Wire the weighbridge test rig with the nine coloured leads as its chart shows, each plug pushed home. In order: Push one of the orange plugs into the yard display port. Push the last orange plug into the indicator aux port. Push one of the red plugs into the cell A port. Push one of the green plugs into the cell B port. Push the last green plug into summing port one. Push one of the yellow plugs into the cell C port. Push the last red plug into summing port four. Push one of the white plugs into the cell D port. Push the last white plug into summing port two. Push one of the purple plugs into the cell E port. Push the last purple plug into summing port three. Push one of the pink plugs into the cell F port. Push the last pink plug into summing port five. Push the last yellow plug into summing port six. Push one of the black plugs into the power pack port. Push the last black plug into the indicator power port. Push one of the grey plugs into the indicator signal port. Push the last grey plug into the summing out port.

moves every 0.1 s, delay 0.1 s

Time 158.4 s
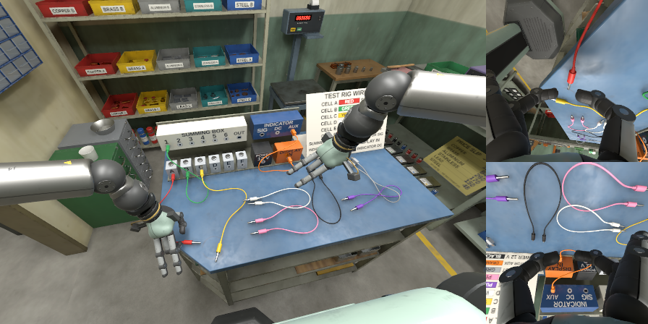C546 R564619354491598519407499464021t500480629i523599633m500518631r477602629e625532295 L451654312534593491499510599024t500522629i523397629m500480631r477397629e375546280

R498499500500500499500
hold
L500501499
L502511500500502500500
L504521501500504500500
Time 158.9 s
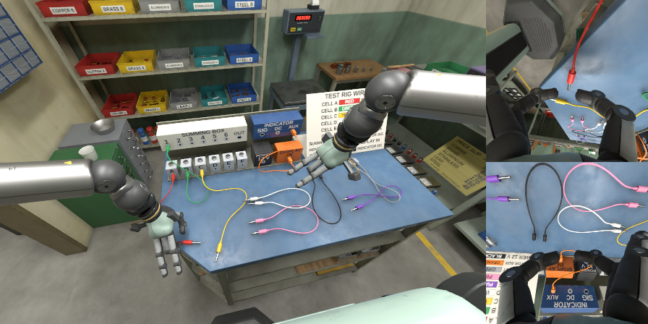C546 R564619354492598519407500464021t500480629i523599633m500518631r477602629e625531296 L451654312534593491499510599024t500522629i523397629m500480631r477397629e375546280

R500499499 L504524502500504500500
L502521502500503500500
L501517500500502500500
L500512499
L499507498
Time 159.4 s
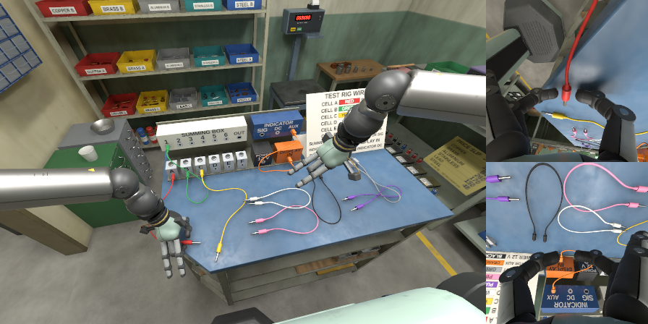C546 R564619354492598519407500464021t500480629i523599633m500518631r477602629e625531295 L452665313534593488505511599024t500521628i523397629m500480631r477397629e379553285

L499506497
Lt500503504
hold
L498504496499500500500t500504505
L498502496t500505506
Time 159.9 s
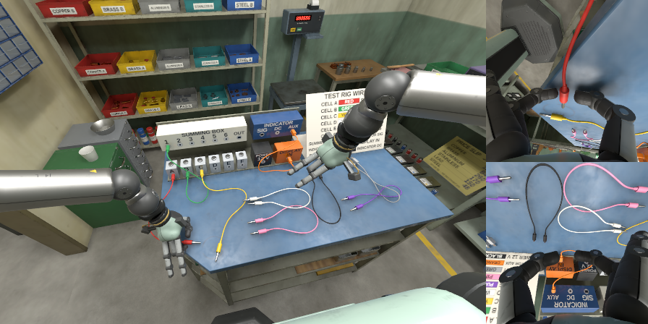C546 R564619354492598519407499464021t500480629i523599633m500518631r477602629e625531296 L452666314534594489505510599022t500519626i523397629m500480631r477397629e379554285

L498499496t500506506
L497501497
L497504498t500505505
hold
Lt500505504
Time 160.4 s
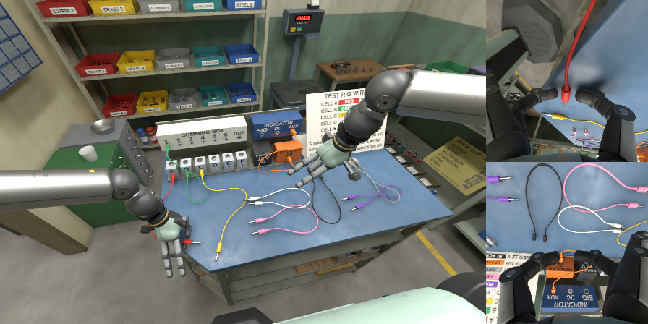C546 R564619354492598519407499464021t500480629i523599633m500518631r477602629e625531296 L452665314534593489505510599024t500521629i523397629m500480631r477397629e379553285

hold
hold
Lt500499501m500504500
Lt500496500m500505500
Lm500505500
Lm500505500
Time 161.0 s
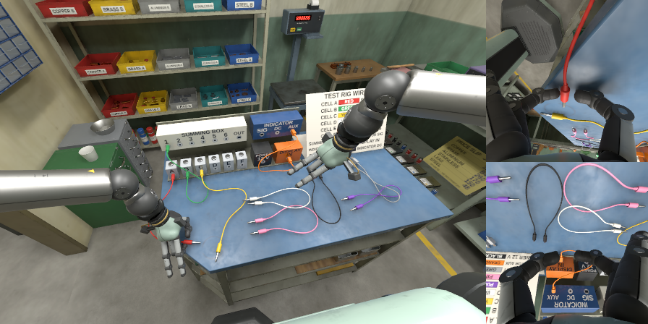C546 R564619354492598519407499464021t500480629i523599633m500518631r477602629e625531296 L452666314534593489505509599018t500519628i523397629m500483631r477397629e379553284

Lt500498501m500505500
Lm500505500
Lt500498502m500505500
Lt500502501m500501499
Lt500496499i500503503m500510494r500502502
Lt500490495i500506505m500519487r500505504
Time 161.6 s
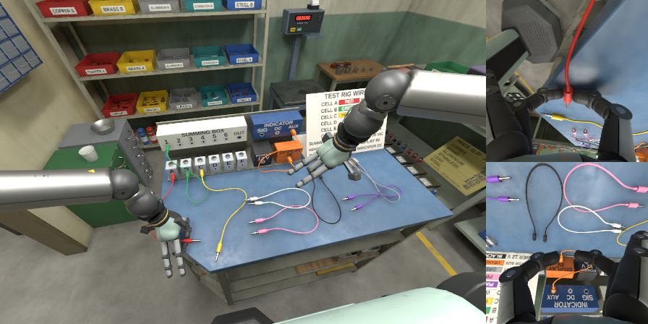C546 R564619354492598519407499464021t500480629i523599633m500518631r477602629e625531296 L452666314534593489505510599010t500516628i523397629m500488631r477397629e379553285

Lt500485492i500506505m500524482r500506505
Li500506505m500522484r500506505
L498498497t500484491i500506505m500524483r500506505
L498491497i500506505r500506505e501491500
L499479499t500486492i500507505m500522485r500507505
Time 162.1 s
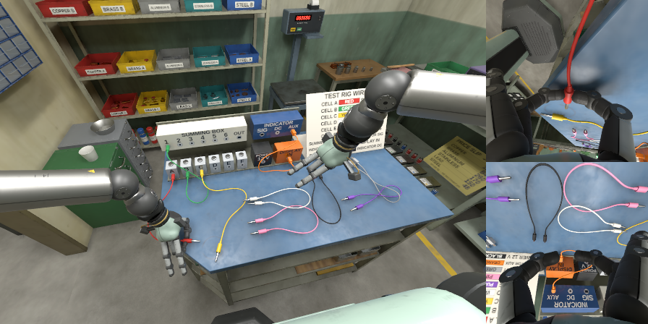C546 R564619354492598519407499464021t500480629i523599633m500518631r477602629e625531296 L452666313534593488505510599008t500515627i523404635m500490630r477404635e379553284

L500468499t500489494i500506504m500518489r500506504
L500461500500499500500t500493496i500505503m500513493r500505503
L501455503500497501500i500504502m500512494r500504502
L502457510499492503500t500492496i500503502m500513493r500503502
L504464521498484504500t500491495i500503502m500515491r500504502
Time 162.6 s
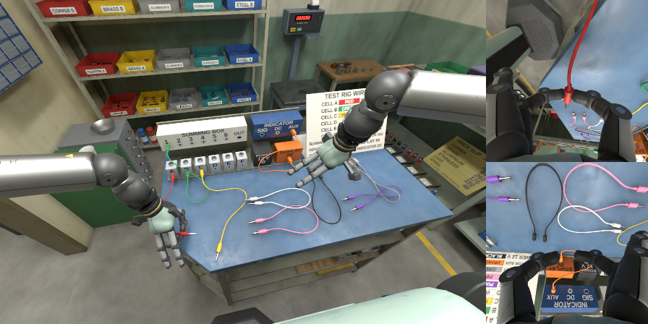C546 R564619354492598519407500464021t500480629i523599633m500518631r477602629e625531296 L452648314534594489503510599007t500515628i523413641m500490630r477413641e376543281

L506475531498477505500t500489493i500503502m500518488e513486511
L507483539499471506500t500487492i500501500m500520486r500501501e519491517
L508487542499468506500t500486491i500499499m500522484r500502501e520496519
L508489544500466505500t500484490i500499499m500524482r500501500e523497520
L508490543500465504500i500502501r500498499e523497519
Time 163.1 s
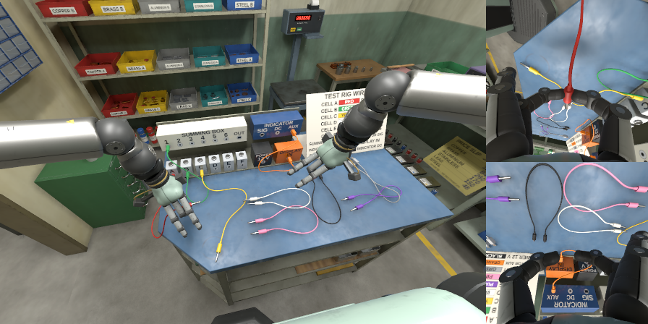C546 R564619354492598519407500464021t500480629i523599633m500518631r477602629e625531296 L455635332526596501457511590007t500515628i523416643m500490630r477416643e383536286

L508490544501465502500t500483489m500526481r500500499
L509490545502465501500i500503501r500501500
L508490544503465501500i500502501r500500499
L508490544504465499500i500502501r500503501
L508490544505465498500i500503501r500504502
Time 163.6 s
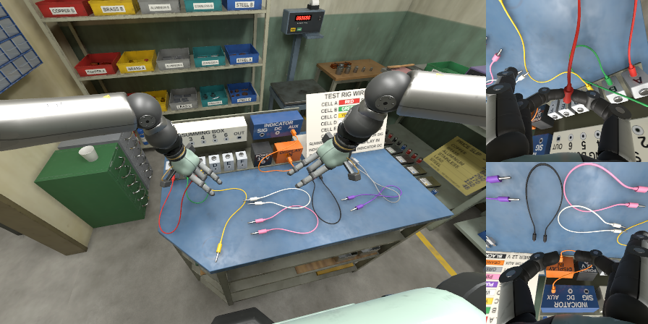C546 R564619354492598519407500464021t500480629i523599633m500518631r477602629e625531295 L459630358516597517411507545007t500515628i523419644m500490631r477418643e396536296

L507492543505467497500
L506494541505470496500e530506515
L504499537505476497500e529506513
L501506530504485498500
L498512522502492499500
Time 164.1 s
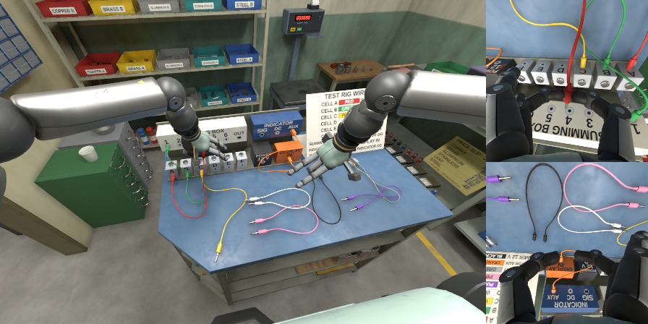C546 R564619354492598519407500464021t500480629i523599633m500518631r477602629e625531295 L463627382506595532401511489007t500515628i523422645m500490631r477422645e411539304

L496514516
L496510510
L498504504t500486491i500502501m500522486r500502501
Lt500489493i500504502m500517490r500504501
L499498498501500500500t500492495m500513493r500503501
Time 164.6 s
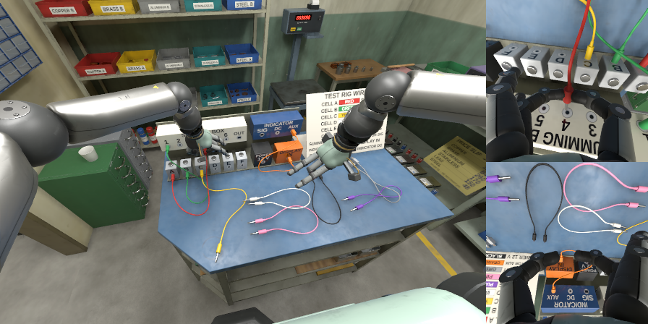C546 R564619354492598519407500464021t500480629i523599633m500518631r477602629e625531295 L462633390505594534402512482007t500515628i523422645m500490631r477422645e417544306

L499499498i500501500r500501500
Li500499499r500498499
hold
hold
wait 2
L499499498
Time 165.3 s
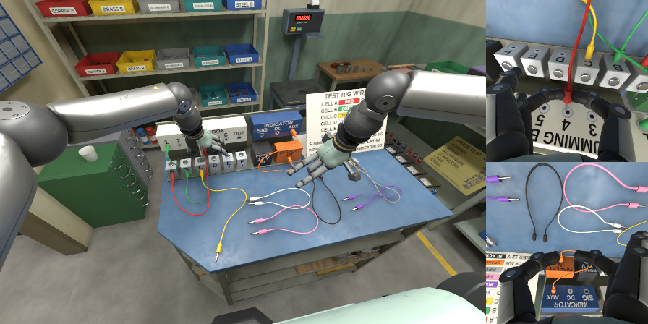C546 R564619354492598519407499464021t500480629i523599633m500518631r477602629e625531295 L462633390505594535402512482007t500515628i523424645m500490631r477423645e417544306

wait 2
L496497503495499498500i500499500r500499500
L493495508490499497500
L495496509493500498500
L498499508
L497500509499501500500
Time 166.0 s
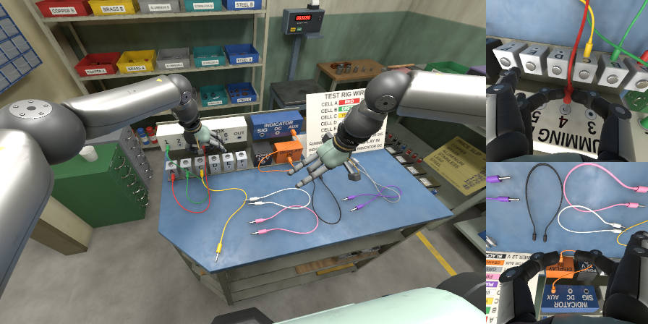C546 R564619354492598519407499464021t500480629i523599633m500518631r477602629e625531295 L461632393507596526403513480007t500515628i523423645m500490631r477422645e424545308

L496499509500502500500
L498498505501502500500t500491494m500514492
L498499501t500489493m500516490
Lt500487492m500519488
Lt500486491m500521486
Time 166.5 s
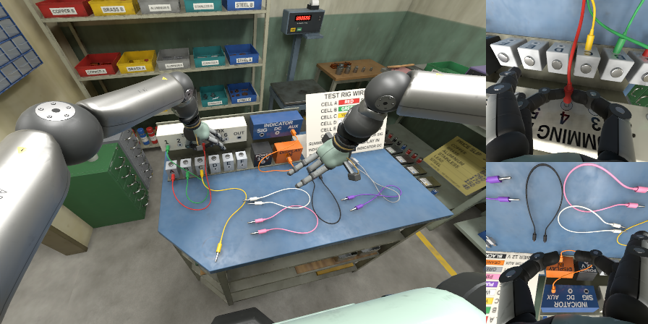C546 R564619354492598519407499464021t500480629i523599633m500518631r477602629e625531296 L460631397508596525402513483007t500515628i523423645m500490631r477422645e429546310

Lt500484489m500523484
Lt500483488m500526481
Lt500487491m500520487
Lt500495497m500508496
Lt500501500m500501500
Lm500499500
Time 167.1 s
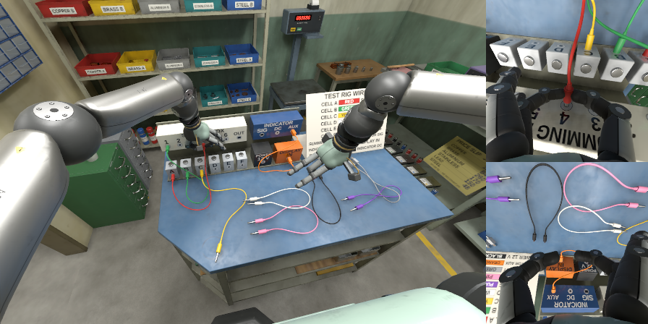C546 R564619354492598519407499464021t500480629i523599633m500518631r477602629e625531295 L460631397508596525402512483007t500515628i523423645m500490631r477422645e429546309

Lt500501500
Lt500501500m500499500
Lt500503500m500497500
Lt500505500i500492496m500493499r500492496
Lt500505500i500484491
Lt500502500i500481489m500497499r500480488
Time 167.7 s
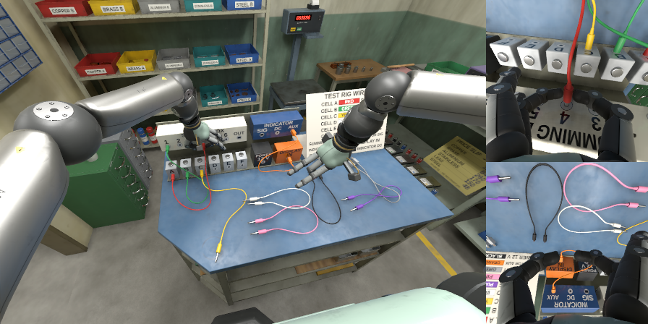C546 R564619354492598519407499464021t500480629i523599633m500518631r477602629e625531295 L460631397508596525402512483015t500518628i523422645m500486632r477421645e429546309

L500500496t500499501i500484490r500482488
L501500488505498502500i500490492m500501500r500487491
L502498480510497503500t500498500i500495495r500493494e462502493
L502495483509498502500i500496496e469505493
L500497492504499501500t500499500i500498498e490503497
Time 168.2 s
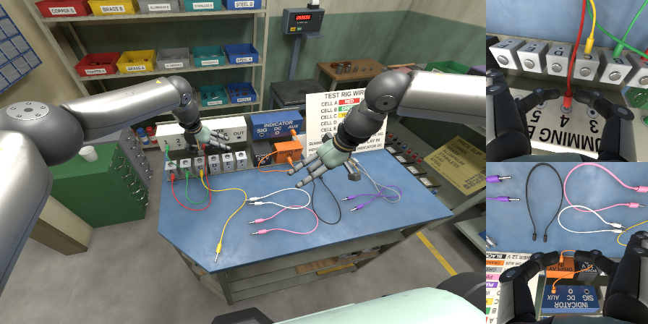C546 R564619354492598519407499464021t500480629i523599633m500518631r477602629e625531295 L460632393505595532402511481019t500519629i523402633m500483631r477400631e419546307

L500499498
hold
Li500497498
hold
Li500496497
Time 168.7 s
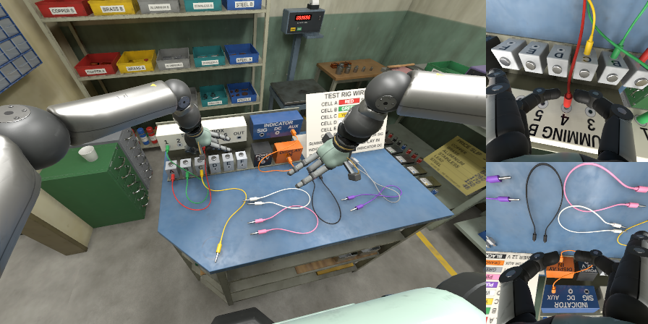C546 R564619354492598519407499464021t500480629i523599633m500518631r477602629e625531295 L461631391503594535402511481017t500518629i523404635m500483631r477398629e417546306

Li500495496
Lt500498500m500503500
Lt500495500m500505500
Lm500505500
Lt500500499m500501499
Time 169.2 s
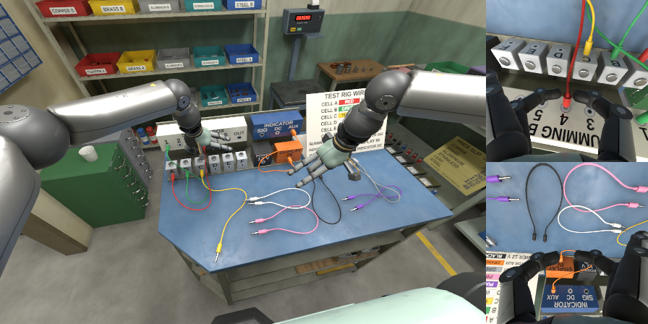C546 R564619354492598519407499464021t500480629i523599633m500518631r477602629e625531295 L461631391503594535402511481014t500517629i523398630m500485631r477398629e417546307

Lt500495497i500502502m500508495r500503502
Lt500499500i500500499m500501500r500500499
Lt500499499i500501500m500503499r500499500
Lt500494497i500502502m500509496r500502502
L499499500t500500501i500496496m500498502r500499499
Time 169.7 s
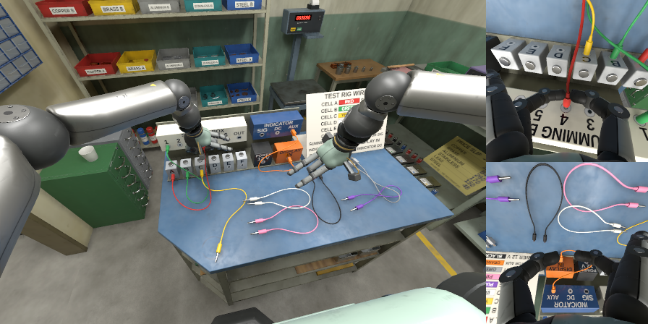C546 R564619354492598519407499464021t500480629i523599633m500518631r477602629e625531295 L461631391503594535402511481005t500513628i523400631m500491629r477399630e417546307

L498500503i500496496r500499499
L498500505t500502502m500494503
L498500507501499500500m500497501
L497499510i500498498
L497498512501500500500
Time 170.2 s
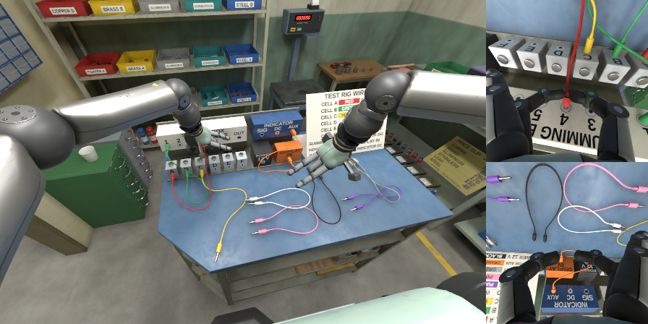C546 R564619354492598519407499464021t500480629i523599633m500518631r477602629e625531296 L461632393503594535402511481005t500512628i523401633m500489630r477398629e418547307

L497498514
L496499513t500501502i500498498
L497499510i500495496
Lt500501503
L498498507
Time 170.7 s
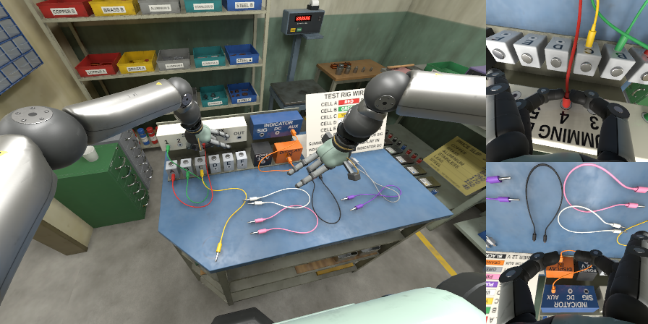C546 R564619354492598519407500464021t500480629i523599633m500518631r477602629e625531297 L460632397503594535402510481006t500512627i523403634m500489631r477398629e422548309

L498498503t500501503
L499498500t500501503i500498498
L499499499t500501503
hold
Li500498498
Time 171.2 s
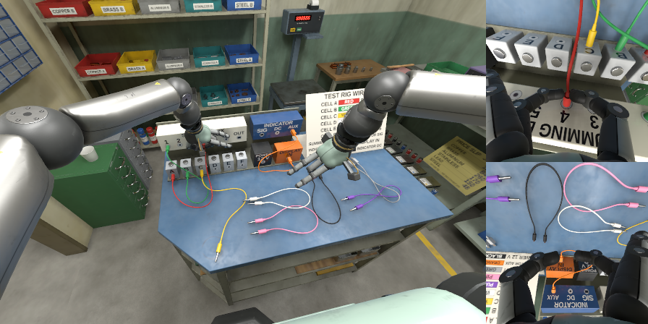C546 R564619354492598519407499464021t500480629i523599633m500518631r477602629e625531296 L460631396503593536403511480006t500512629i523399631m500489631r477398629e421547308

Li500497497
R496501499500498500500t500498500m500502500 L499498500t500504502m500497500
R487505498498490500500 L499496497t500509502m500494500
R478509497497481500500 L500491493t500511502m500493500
R471512496497475501500e485503519 L500483486t500507499
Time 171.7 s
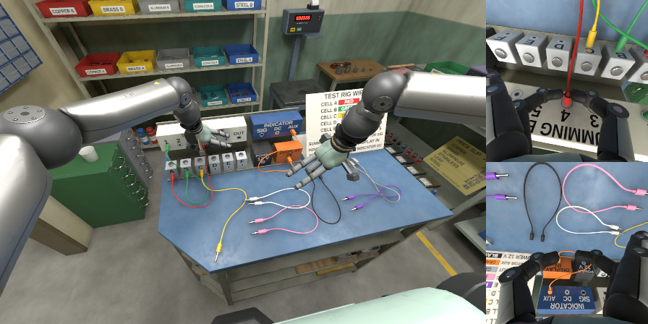C546 R561620354491598517409499458023t500479629i523599633m500519631r477602629e623531297 L460631396503593536402511481011t500515631i523399631m500487631r477398629e420547308

R467515495497471502500e482505522 L498477478t500502498
R465516494497469503500 L495474469499501500500t500499498
R464516495497468504500 L488476462499502501500
R464517495498468505500 L476484458498502501500
R463517495499467506500 L465492457497503501500e459492478
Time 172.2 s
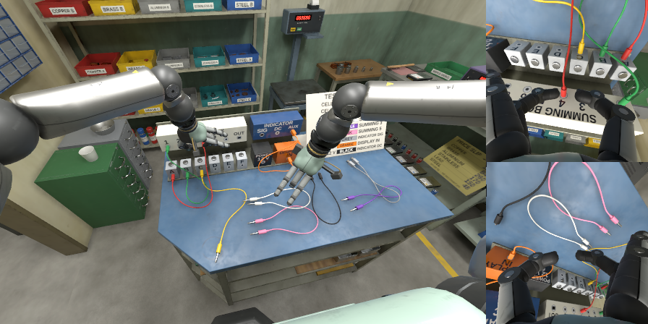C546 R544629352481598503444492417024t500478629i523599633m500520631r477602629e614533308 L458620383503593535402510482021t500521629i523399631m500482631r477398629e408540303

R463517496500468508500 L458498457497503502500e458494474
R465518496500470508500 L455500457497503502500
R468520495500472508500e474508519 L453501456496504502500
R472522495501477508500 L454500457496504502500
R480527496501485506500 L454500456496504502500e466492462
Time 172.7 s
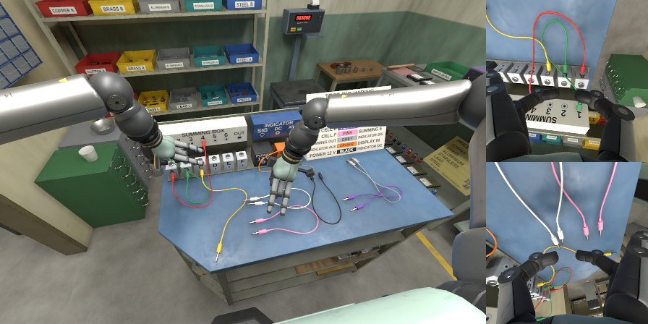C546 R525639350471595488501488401024t500478629i523599633m500520631r477602629e601536319 L437618360502595531401506487021t500520629i523399631m500481631r477398629e384537287

R488529497501492503500 L454501456496503502500e468492459
R494526498 L455500457497503502500e471499458
R497521499 L456501458497504502500e473504457
R499512499e498511503 L457501459496504502500
Re500508501 L460500462496503502500e482502460
